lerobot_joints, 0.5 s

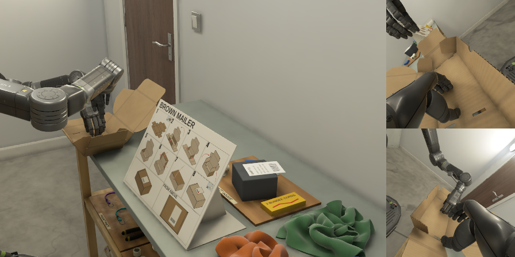R joints 76 48 -74 93 114 -65 -52, 460 -136 993, 0 13 -99, 2 99 13, 48, tips 14 16 124, 21 79 125, 4 79 125, -12 80 121, -27 82 110. L joints 39 19 -37 83 66 -81 -53, 471 59 838, 1 0 -100, -6 100 0, 50, tips 15 -14 125, 21 -79 126, 4 -79 125, -13 -80 122, -28 -82 109. Torso joints 327. Base. Camera 50 -1635 1571, 43 81 -39, 88 -47 -1
{"right_j1.pos": 75.7, "right_j2.pos": 48.3, "right_j3.pos": -74.1, "right_j4.pos": 93.3, "right_j5.pos": 113.9, "right_j6.pos": -64.7, "right_j7.pos": -52.4, "right_grip.pos": 50, "right_thumb_x.pos": 14.4, "right_thumb_y.pos": 15.9, "right_thumb_z.pos": 124.4, "right_index_x.pos": 20.7, "right_index_y.pos": 79.0, "right_index_z.pos": 125.1, "right_middle_x.pos": 4.2, "right_middle_y.pos": 79.1, "right_middle_z.pos": 125.4, "right_ring_x.pos": -12.5, "right_ring_y.pos": 80.1, "right_ring_z.pos": 121.3, "right_little_x.pos": -27.4, "right_little_y.pos": 82.0, "right_little_z.pos": 109.6, "left_j1.pos": 39.3, "left_j2.pos": 18.8, "left_j3.pos": -36.7, "left_j4.pos": 83.1, "left_j5.pos": 65.7, "left_j6.pos": -81.4, "left_j7.pos": -52.5, "left_grip.pos": 52, "left_thumb_x.pos": 14.7, "left_thumb_y.pos": -14.2, "left_thumb_z.pos": 124.8, "left_index_x.pos": 20.6, "left_index_y.pos": -78.7, "left_index_z.pos": 125.6, "left_middle_x.pos": 3.6, "left_middle_y.pos": -79.4, "left_middle_z.pos": 125.3, "left_ring_x.pos": -12.7, "left_ring_y.pos": -80.3, "left_ring_z.pos": 121.6, "left_little_x.pos": -28.0, "left_little_y.pos": -81.6, "left_little_z.pos": 109.1, "t1.pos": 326.6, "forward.pos": 0.0, "left.pos": 0.0, "turn_left.pos": 0.0}

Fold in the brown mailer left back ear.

{"right_j1.pos": 71.9, "right_j2.pos": 36.0, "right_j3.pos": -81.2, "right_j4.pos": 88.5, "right_j5.pos": 100.4, "right_j6.pos": -56.4, "right_j7.pos": -43.7, "right_grip.pos": 51, "right_thumb_x.pos": 15.4, "right_thumb_y.pos": 14.6, "right_thumb_z.pos": 124.4, "right_index_x.pos": 20.7, "right_index_y.pos": 78.9, "right_index_z.pos": 125.0, "right_middle_x.pos": 4.2, "right_middle_y.pos": 80.0, "right_middle_z.pos": 124.9, "right_ring_x.pos": -12.5, "right_ring_y.pos": 80.4, "right_ring_z.pos": 121.3, "right_little_x.pos": -27.4, "right_little_y.pos": 81.9, "right_little_z.pos": 109.6, "left_j1.pos": 37.5, "left_j2.pos": 22.8, "left_j3.pos": -33.5, "left_j4.pos": 92.2, "left_j5.pos": 61.1, "left_j6.pos": -82.1, "left_j7.pos": -36.7, "left_grip.pos": 52, "left_thumb_x.pos": 15.6, "left_thumb_y.pos": -14.6, "left_thumb_z.pos": 124.2, "left_index_x.pos": 21.3, "left_index_y.pos": -79.7, "left_index_z.pos": 125.0, "left_middle_x.pos": 3.6, "left_middle_y.pos": -79.5, "left_middle_z.pos": 125.3, "left_ring_x.pos": -12.8, "left_ring_y.pos": -80.8, "left_ring_z.pos": 121.6, "left_little_x.pos": -28.0, "left_little_y.pos": -81.6, "left_little_z.pos": 109.1, "t1.pos": 326.9, "forward.pos": 0.0, "left.pos": 0.0, "turn_left.pos": 0.0}
